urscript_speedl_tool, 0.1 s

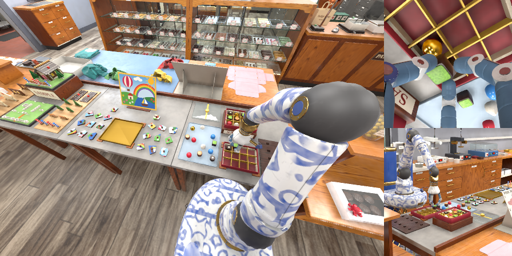R 250 644 357, -1 100 0, -97 -1 -25, 25, tips 0 -23 146, 14 8 144, -19 12 146. Base. Camera 714, 0 80 61, 100 0 0

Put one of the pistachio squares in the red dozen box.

speedl(in_tool([0.063, -0.149, 0.044, -0.01, -0.01, -0.10]), a=5)
rq_move(237)
set_thumb([0.000, 0.000, 0.000])
set_index([0.000, 0.000, 0.000])
set_middle([-0.004, -0.010, -0.002])
set_base([0.000, 0.000, 0.00])
